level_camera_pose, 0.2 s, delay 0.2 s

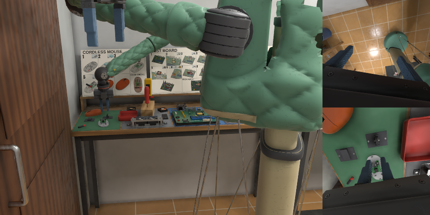R -340 525 1620, 0 100 1, 99 0 16, 22. L -119 47 649, 0 100 0, 32 0 95, 110. Base. Camera 581, 0 30 95, 100 1 0
R415631655500600501599500516022 L470512412500600500532500595110 B500500500

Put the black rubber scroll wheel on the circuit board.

R416636666500600500600500510022
